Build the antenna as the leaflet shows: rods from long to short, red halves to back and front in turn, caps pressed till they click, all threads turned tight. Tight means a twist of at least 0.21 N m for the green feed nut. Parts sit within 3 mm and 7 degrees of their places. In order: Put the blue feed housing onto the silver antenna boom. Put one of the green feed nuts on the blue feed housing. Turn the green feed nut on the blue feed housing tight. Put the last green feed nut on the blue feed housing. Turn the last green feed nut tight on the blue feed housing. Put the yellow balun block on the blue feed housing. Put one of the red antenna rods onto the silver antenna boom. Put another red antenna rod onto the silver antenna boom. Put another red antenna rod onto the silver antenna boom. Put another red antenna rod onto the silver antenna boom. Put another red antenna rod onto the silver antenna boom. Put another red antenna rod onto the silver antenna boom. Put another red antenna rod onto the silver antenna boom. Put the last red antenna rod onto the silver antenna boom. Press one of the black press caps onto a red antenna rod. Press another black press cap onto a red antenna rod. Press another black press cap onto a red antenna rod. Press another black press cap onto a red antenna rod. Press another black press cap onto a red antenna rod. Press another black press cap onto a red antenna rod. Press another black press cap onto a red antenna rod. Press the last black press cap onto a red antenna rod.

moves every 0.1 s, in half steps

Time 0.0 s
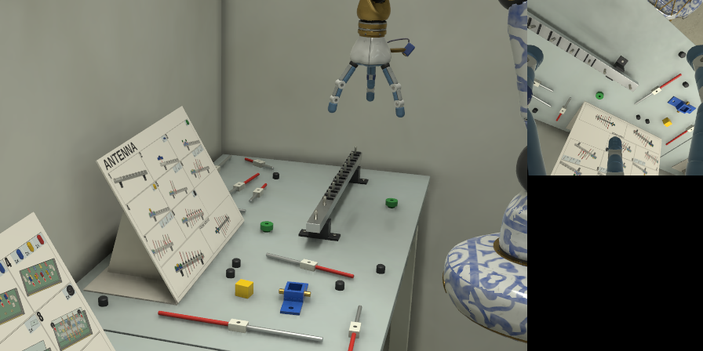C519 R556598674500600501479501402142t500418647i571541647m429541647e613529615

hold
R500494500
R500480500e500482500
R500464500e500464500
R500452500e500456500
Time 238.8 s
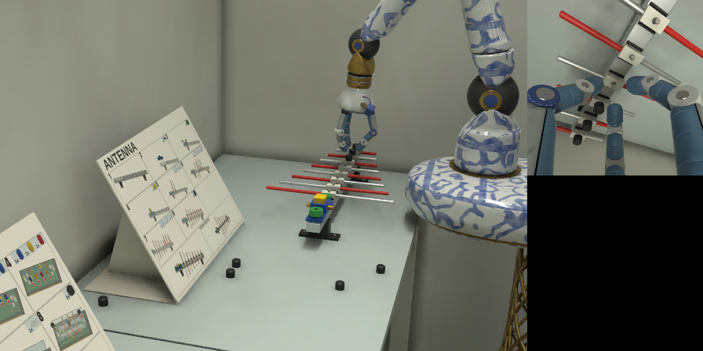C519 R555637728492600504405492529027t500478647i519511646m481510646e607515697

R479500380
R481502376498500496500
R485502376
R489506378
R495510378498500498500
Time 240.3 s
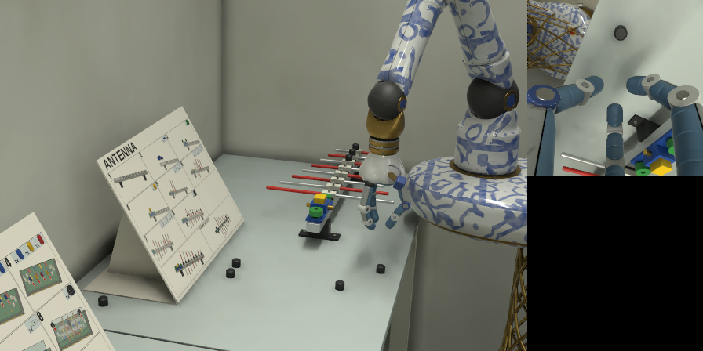C519 R558649630500600501404499529027t500478647i519511646m481510646e594523664

R513512446
R505504476
hold
R500500500
R500500500498500500500
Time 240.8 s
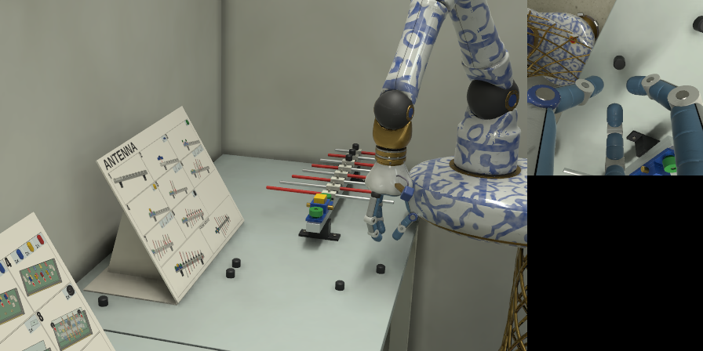C519 R560651621500600501404500529027t500478647i519511646m481510646e593525660

R500500500
hold
R498514498
R492538492
R490554490
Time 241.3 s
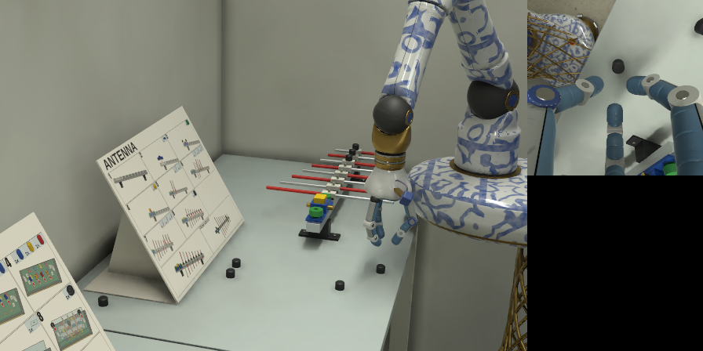C519 R559653620500600500404500529027t500478647i519511646m481510646e590527658

R496562494
R500556498
R500542500
R500526500
hold
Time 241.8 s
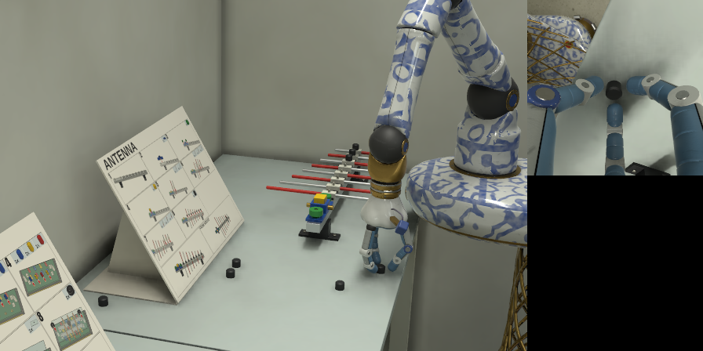C519 R558668619500600500404500529027t500478647i519511646m481510646e584535651

hold
R500500502
hold
R500500500t500505500i497498500m504498500
hold
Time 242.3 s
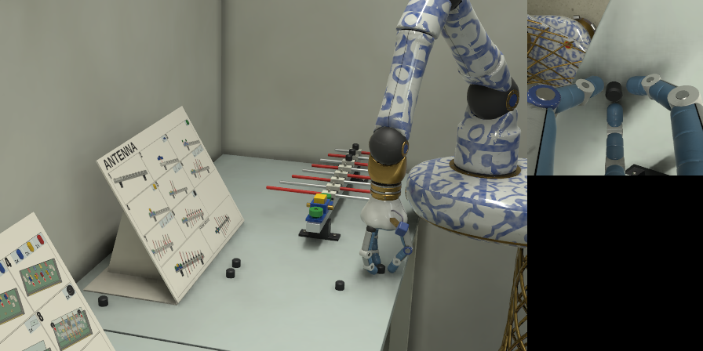C519 R558668619500600500404500529026t500479647i518511646m482510647e584535651

Rt500505500i497498500m504498500
Rt500505500i496498500m504498500
Rt500505500i496498500m504498500
Rt500503500i496498500m502499500
Rt500500499i496498500m500500499
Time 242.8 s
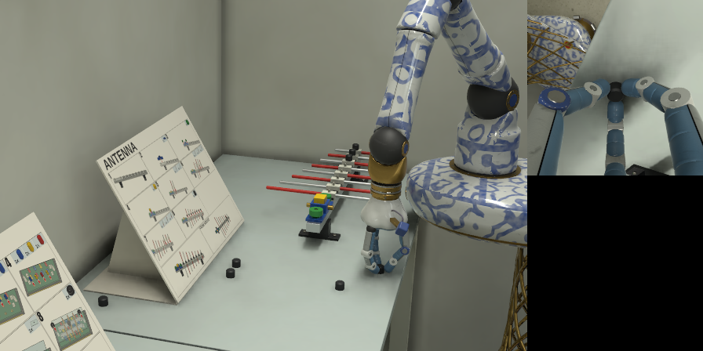C519 R558668619500600500404500529015t500485647i514508647m486509647e584535651

Rt500504498i497498498m505496497
Rt500509496i492495495m510493494
Rt500510496i492495495m511493495
R500480502
R500446506
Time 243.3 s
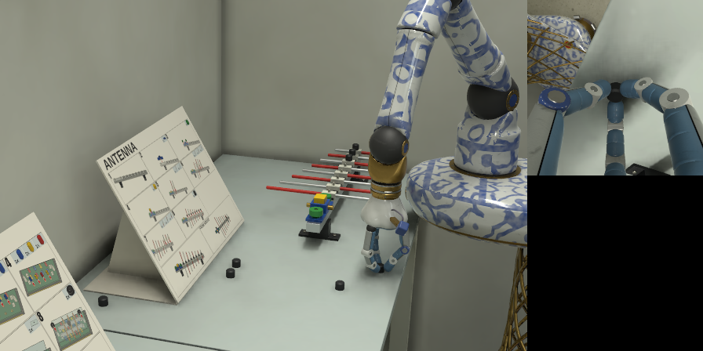C519 R558668619500600500404500529013t500486647i512507646m487508646e584534652

R501422528
R497416560i491495495m511493494
R494430592t500510495i490494494m512492493
R494454614i489493493m514491492
R493476624t500511495
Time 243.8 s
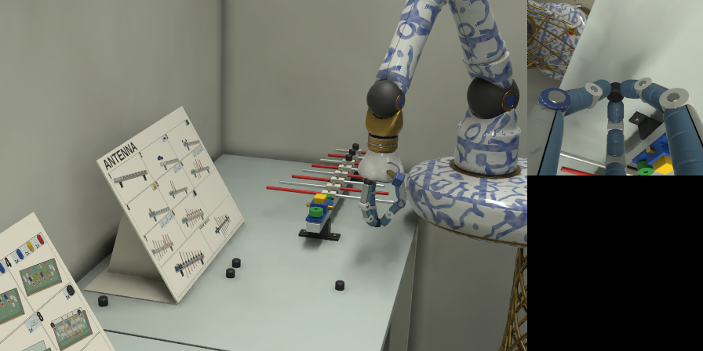C519 R557648637499600499404499529013t500487647i512507646m487508647e595521670

R493488628i489493494
R493492630502500498500m514490492
R495492630
R493492630
R493494630
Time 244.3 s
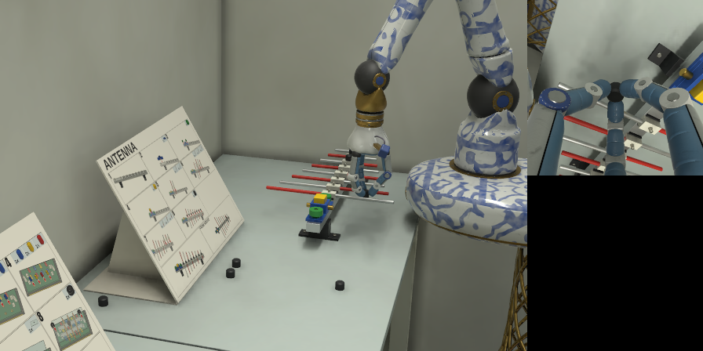C519 R556645672500600499404500529013t500486647i512507646m487508646e602516685

R493494630
R493494630
R493492630500500500500
R493492630
R493494630
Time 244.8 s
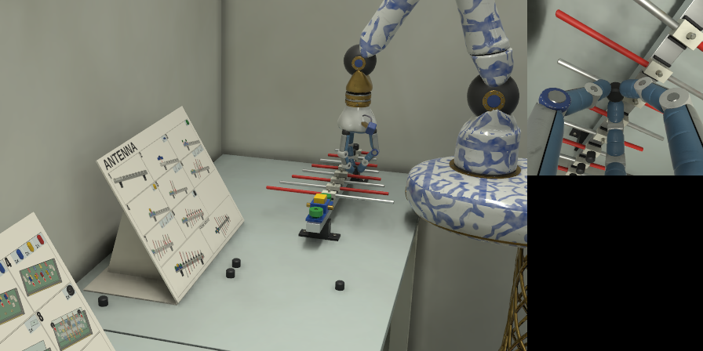C519 R554643707500600499404500528013t500486647i512507646m487508646e603516695

R493494626
R494494614
R496494594
R497496564
R499500530
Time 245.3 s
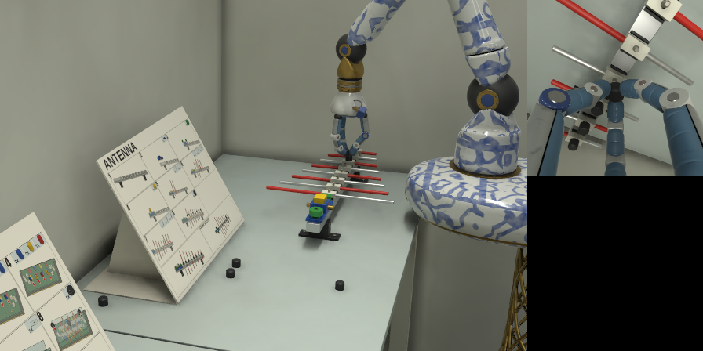C519 R553642734500600499404500528013t500486647i512507646m487508646e599519705

Rt500510495i490495495m511491494
Rt500509496i492497496m508492495
Rm509492495
R500506500t500513494i487493493m515489491
R500518498502500500500t500517491i483490489m520487487
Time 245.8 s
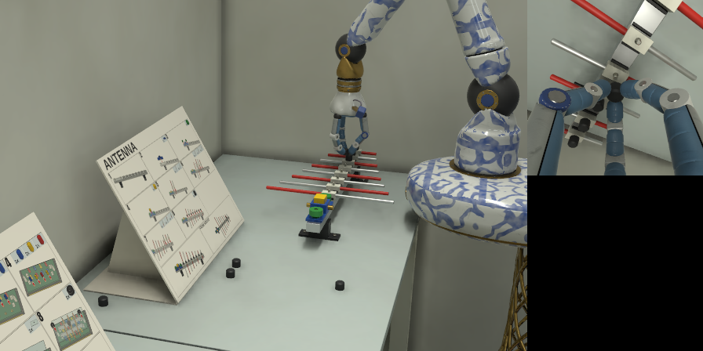C519 R553643735500600500404500529013t500487647i512508646m487508647e598519705

R500524496i482489489m521486486
R500522498
R500522500500500502500
R500522500
R500516500
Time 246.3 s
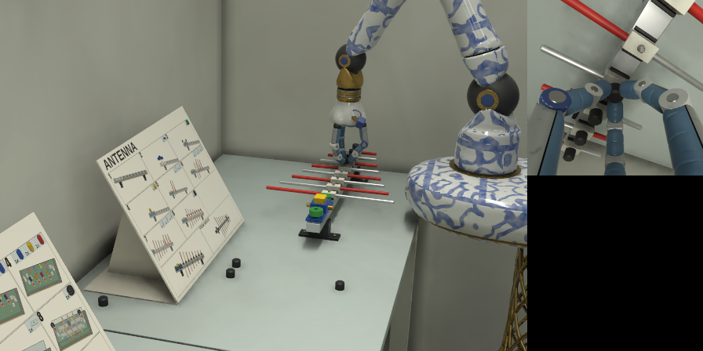C519 R553649734499600501404499529012t500487647i511507645m487507647e595521707

Rt500519489i481488487m523485483
Rt500518490i482489488m522486485
Rt499520488i479487485m524484482
Rt499522486i477486483m527483480
R500504500t499523486i476485482m528482479
R498506502
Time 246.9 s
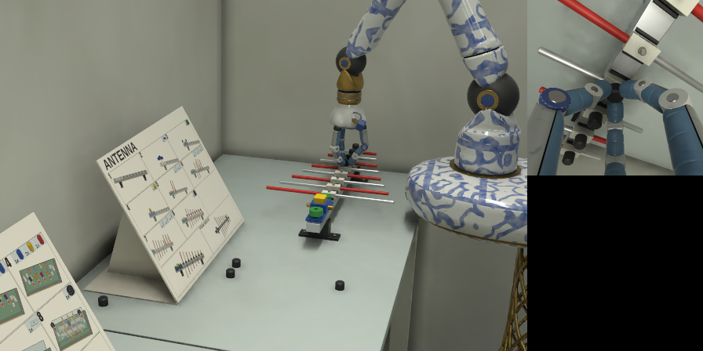C519 R553650734499600501404499529011t500487646i511507645m487508646e594521707

R498510502
R498514500
R498514502
Ri475485481m528484479
R498508502
R498500502
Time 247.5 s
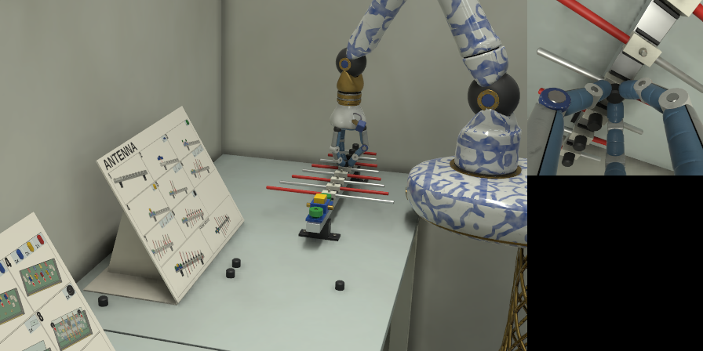C519 R553650734499600501404499529011t500487646i511507645m488508646e593522708

R498494502
R498492502
R498490500
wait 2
Rt500518490i480488486m522487485
Rt500506497i493496496m508495496
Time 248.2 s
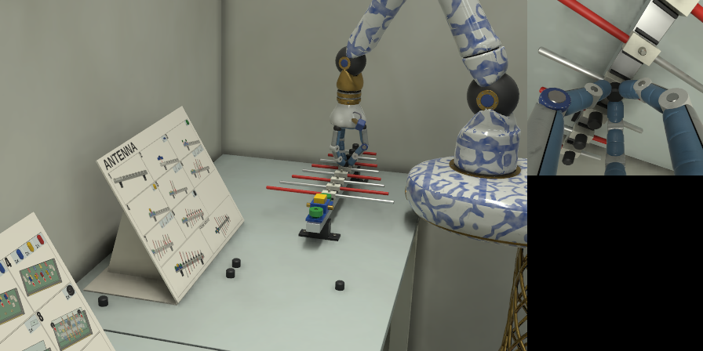C519 R553650734500600501404499529011t500487646i511507645m488508646e594521707

Rt500499500i501500500m499500500
Rt500499500i501501500m499501500
Rt500499499i501501499m499501499
Rt500499499i502501500m498501500
Rt500495499i505503500m495503500
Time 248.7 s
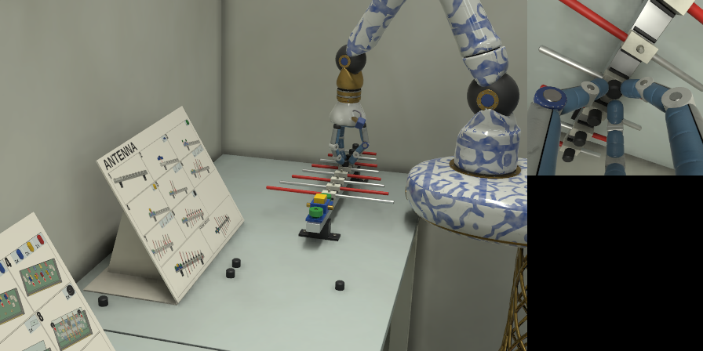C519 R552648734499600501404499529016t500483647i513508645m486509646e595521707

Rt500494500i505503501
Rt500496500
Ri502501501
R500496500
R500468492
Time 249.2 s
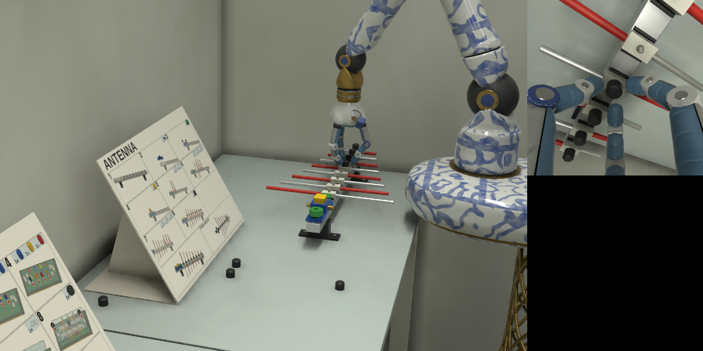C519 R553648734499600501404499529027t500478646i518510646m481511647e595521707

R497442476i501501500
R495450436
R490476398
R487496378500500498500
R485506372
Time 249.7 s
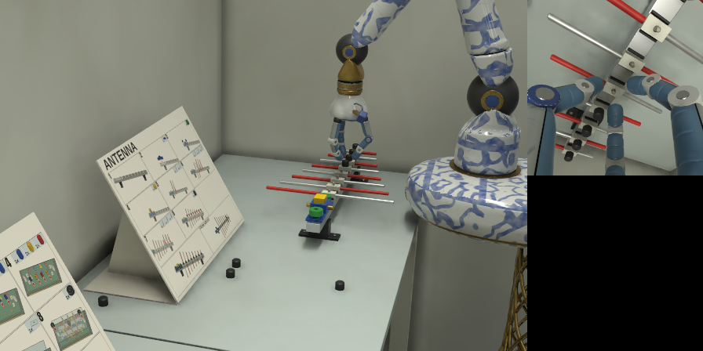C519 R550639714499600501404499529028t500478646i519511646m481511647e603516696

R487512374
R487514374
R485514374
R485514372
R485514372
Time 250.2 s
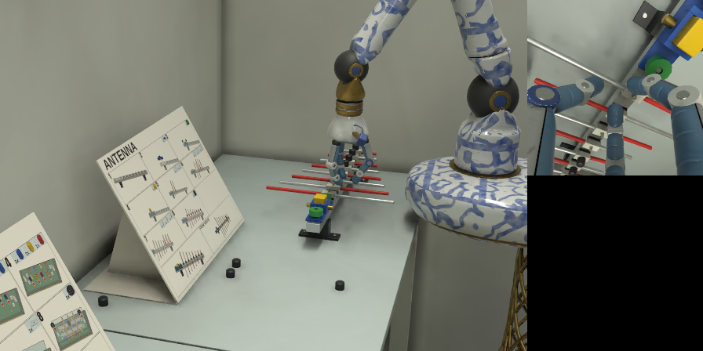C519 R546642680500600501404499529028t500478646i519511646m481511647e598517687

R485514374498500500500
R485514374
R485516372
R485514372
R485514372
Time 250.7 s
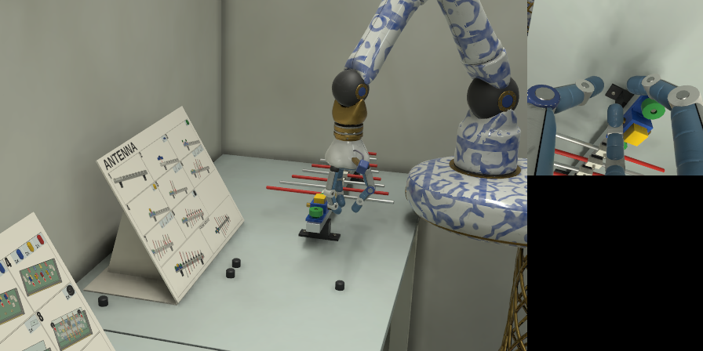C519 R542646642500600501404500529028t500478646i519511646m481511647e589523673

R485514372
R485514374
R485514376
R486514382
R488512400
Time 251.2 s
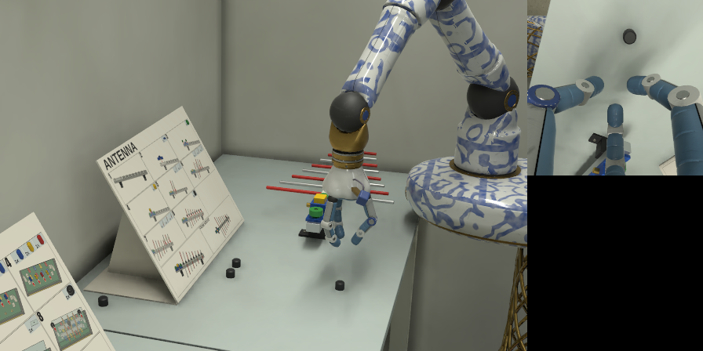C519 R538650612501600501404500529028t500478646i519511646m481511647e581534655

R490508424
R493504458
R498502486
hold
hold
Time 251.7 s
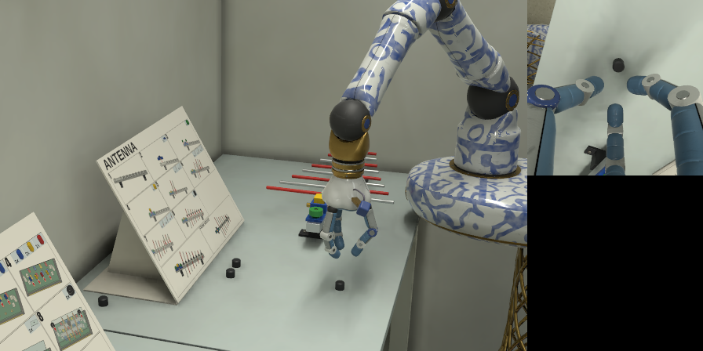C519 R537651601500600500404500529028t500478646i519511646m481511647e580539649

R494526498
R492552496
R492562496
R498558498
R500548500
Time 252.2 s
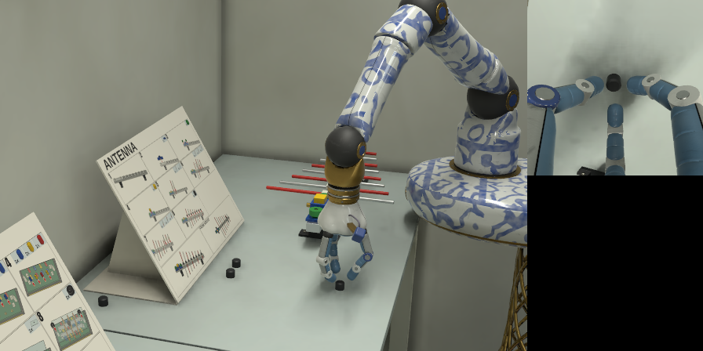C519 R535664600500600500404500529028t500478646i519511646m481511647e576546646

R500536500
R502520500
hold
hold
hold
Rt500504500i496498500m504497500
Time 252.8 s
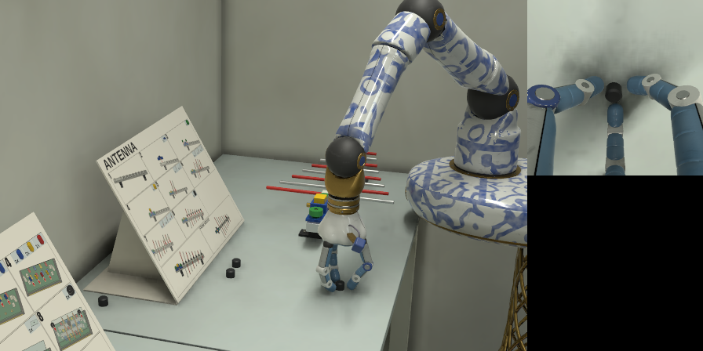C519 R535668600500600500404500529028t500478646i519511646m481511647e574549644

hold
Rt500504500i496498500m504497500
Rt500504500i496497500m505497500
Rt500504500i496497500m505498500
Rt500505500i496497500m505497500
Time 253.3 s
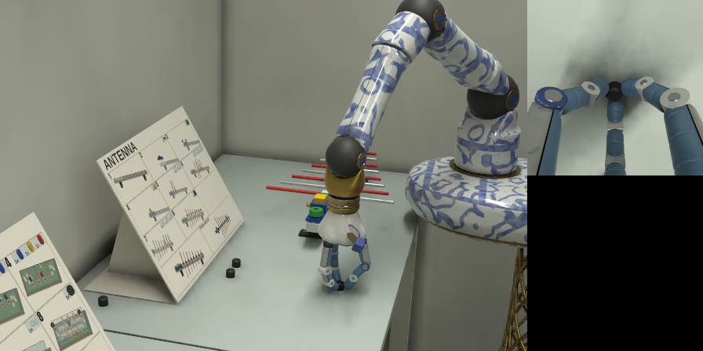C519 R536668600500600500404500529015t500484647i513508647m487508647e574549644

Rt500499500i496497500m500500499
Rt500504498i495497497m506496496
Rt500508496i490495494m511493493
Rt500509496
R500480502i492496495
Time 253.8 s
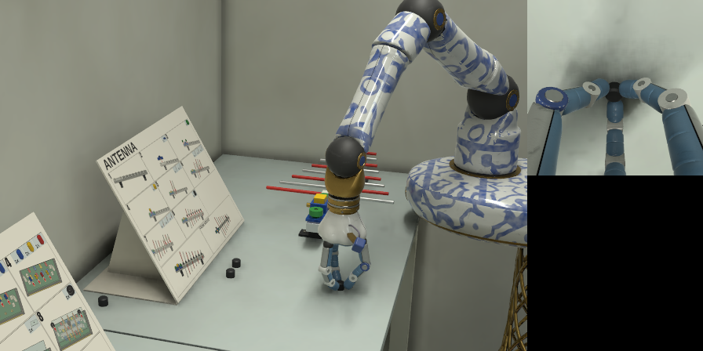C519 R536668600500600500404500529013t500485647i511507646m487507646e574549644

R500446504
R502416516m510494495
R503402538i492495496m511493495
R505412568t500509496i491494495m512492494
R510434598t500511495i489493494m513492493
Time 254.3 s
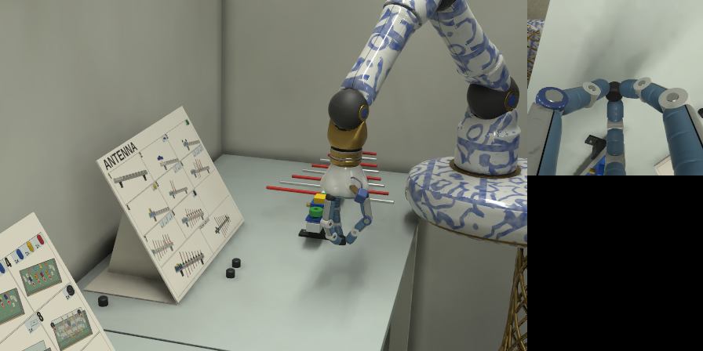C519 R536648608499600499404500529013t500485646i512507646m488507647e582535654

R512462616m514491492
R513482624
R511494628
R513498628m513491492
R513500628
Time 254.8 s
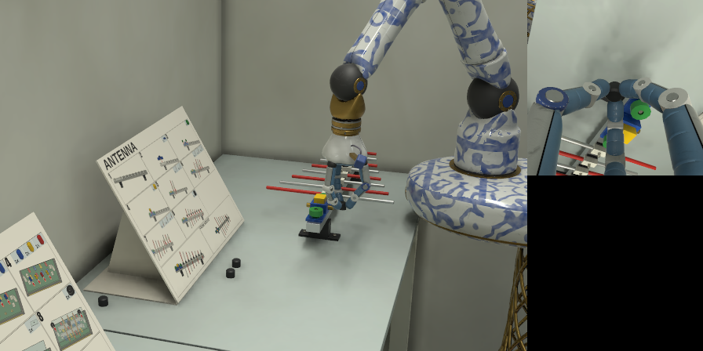C519 R540642644499600499404499529013t500485646i512506646m488507647e590523672

R513500628
R513498628
R515498626
R515498624
R513500626500500498500
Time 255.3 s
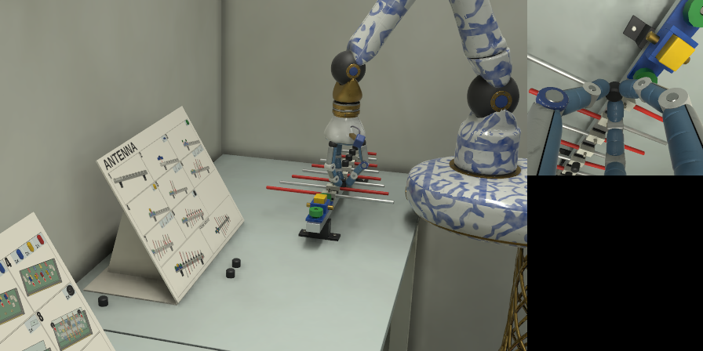C519 R544642679499600499404500529013t500485646i512506646m488507647e597518686

R513500626
R513498626
R513498624
R511498620
R510500608
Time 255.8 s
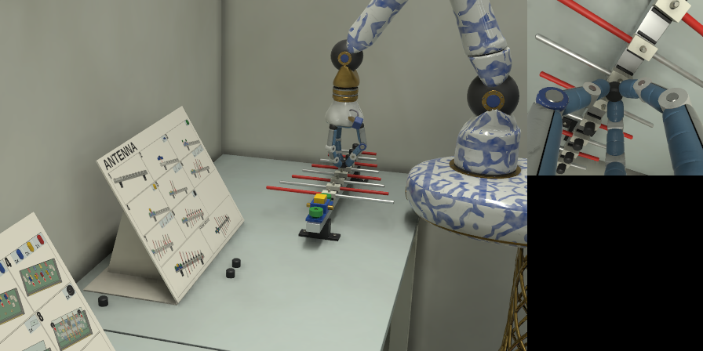C519 R548642712500600499404500529013t500485646i512506646m488507647e599517696

R508500590
R505500562
R503500528
Rt500510495i490495495m510491493
Rt500508496i493497497m508492495
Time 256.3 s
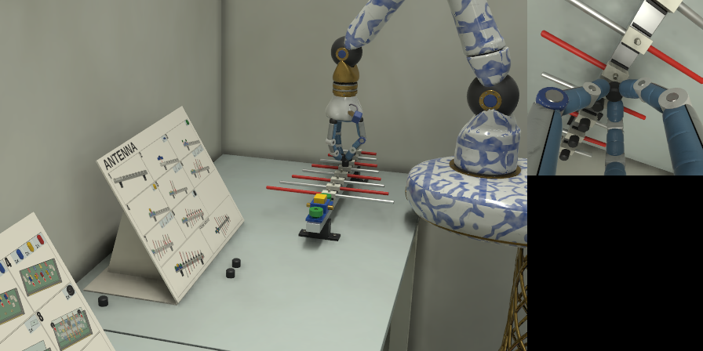C519 R549642723500600500404500529013t500485646i512507646m488507647e598518701

hold
R500506500t500512494i488493493m514489491
R500516498t500517491i482489489m520487487
R498524498502500502500
R498524498m520487486
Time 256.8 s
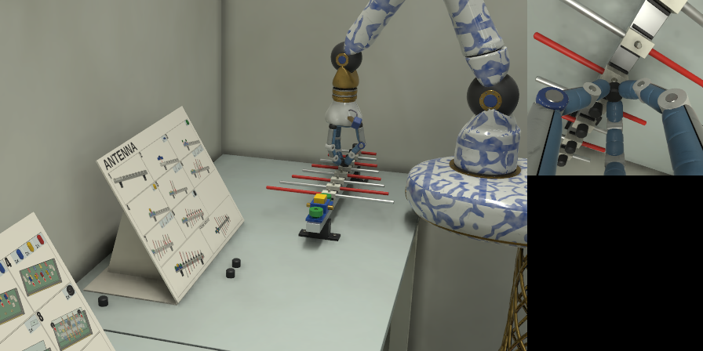C519 R549646722500600501404499528012t500485646i511507646m487507647e596519701

R500522500
R502520500
R500516500
hold
hold
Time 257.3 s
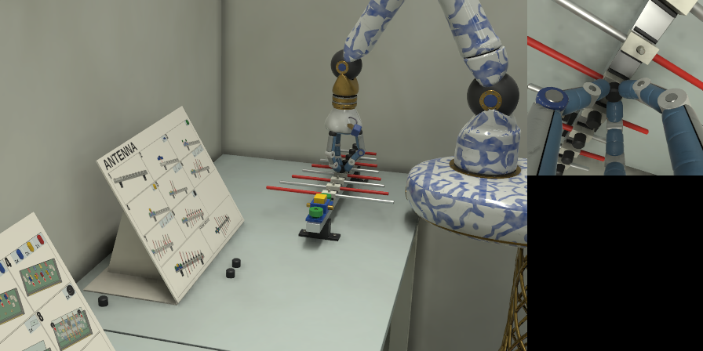C519 R549650722499600501404499529012t500485646i511506646m488507646e593521702

Rt500519489i481488487m522485485
Rt500517491i483490489m520487487
R500504500t500520488i479488485m524485483
R500506500t500522487i477486483m526483481
R500510500t500523486i476485482m527483479
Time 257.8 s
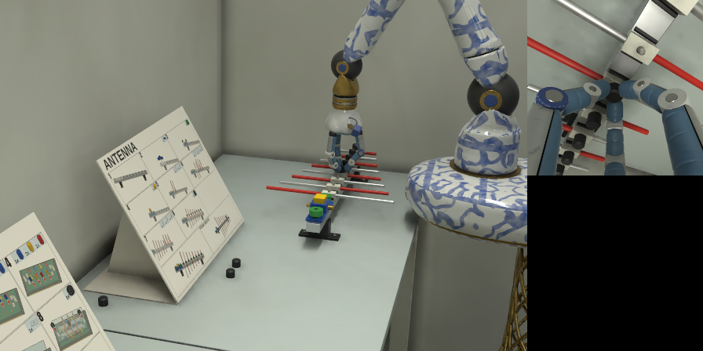C519 R549650722499600501404499529011t500486646i511506645m488507646e593521702

R500514500
R500514502
hold
R498508502t500522488i474485481m528484480
R500500500
R500494500
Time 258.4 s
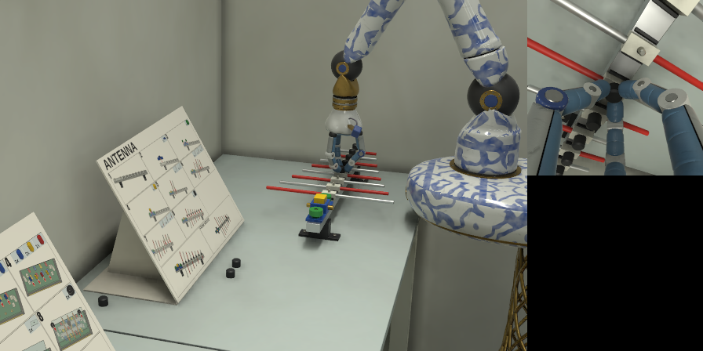C519 R549650722499600501404499529011t500486646i511506645m488507646e593521702

R500492502
R498490502t500517491i481488487m522487485
Rt500518490i479487485m523486484
Rt500520488i476486482m526485481
Rt500523486i474485479m528483478
hold
R500492500500500500500t500512494i486492491m515491491
Rt500499500i500500501m500500501
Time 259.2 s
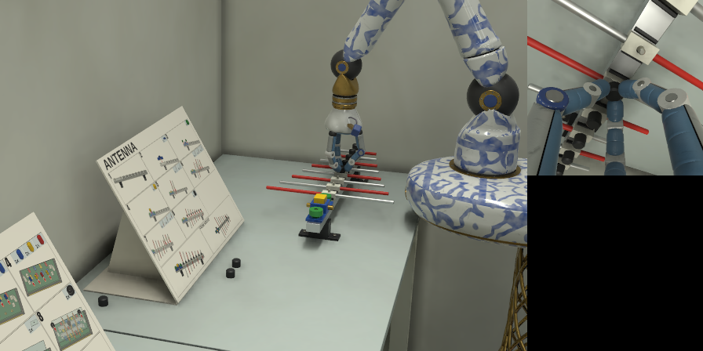C519 R549650722500600501404500529012t500485646i511506646m488507646e593521702

Ri501500500m499500500
Rt500499500i501501500m499501500
Rt500499500i501501499m499501499
Rt500498499i502501499m498501499
Rt500495500i505503500m495503500
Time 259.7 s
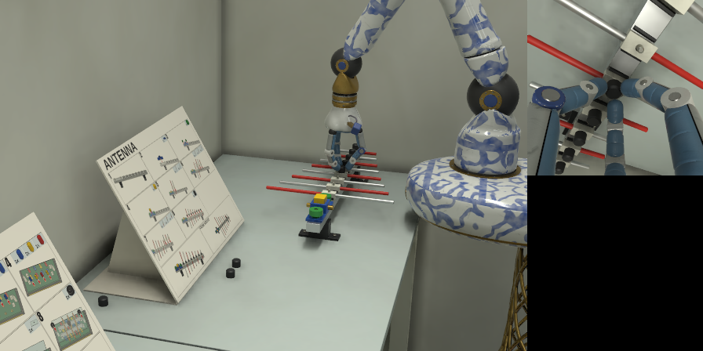C519 R549649722500600501404499529017t500482647i513508646m486508647e594520702

Rt500496500m495503500
Ri504503501
hold
R500488500
R500464500
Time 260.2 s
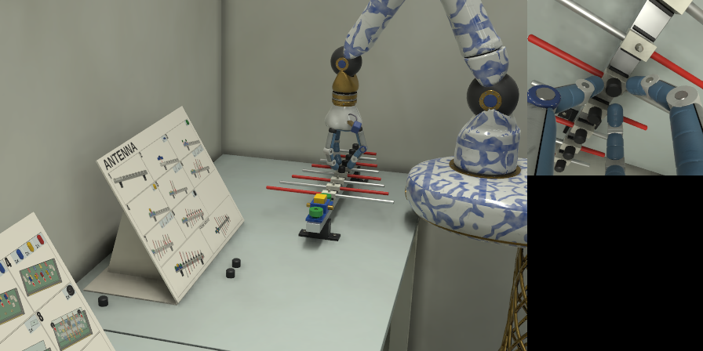C519 R549647722500600501404499529027t500478647i518511647m481511647e594520702

R490452494i501500500
R470454483
R456470477
R456488477
R468500483
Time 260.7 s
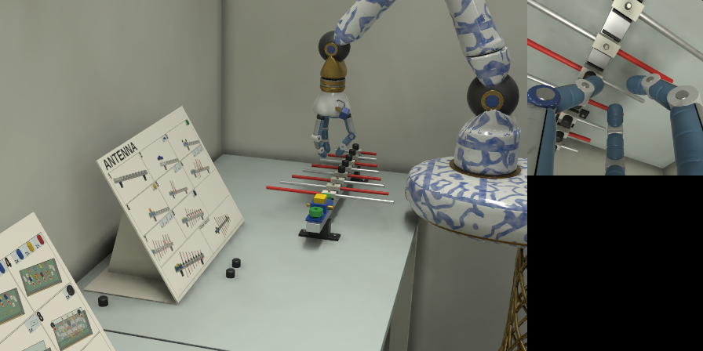C519 R540638718500600501404500529028t500478647i519511647m481511647e596519699

R486502490
R496500498
hold
hold
B500502500
